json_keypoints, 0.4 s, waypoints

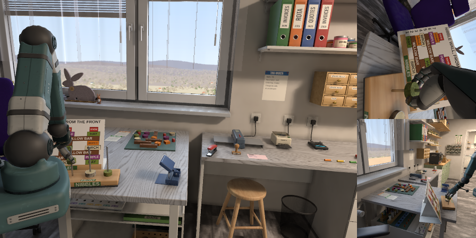R 204 411 873, 40 7 -91, -17 98 0, 34, tips 15 21 124, 25 70 125, 6 71 125. Base. Camera 91 -735 1341, 52 82 -23, 85 -53 4
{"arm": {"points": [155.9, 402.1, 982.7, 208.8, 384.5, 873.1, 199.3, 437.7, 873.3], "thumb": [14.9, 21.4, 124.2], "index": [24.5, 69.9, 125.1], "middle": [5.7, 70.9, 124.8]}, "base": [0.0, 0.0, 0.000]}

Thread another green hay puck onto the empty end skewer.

{"arm": {"points": [155.3, 401.8, 924.1, 207.1, 391.6, 814.6, 200.4, 430.2, 814.8], "thumb": [15.1, 32.5, 122.2], "index": [23.0, 64.3, 123.9], "middle": [5.6, 66.6, 123.7]}}
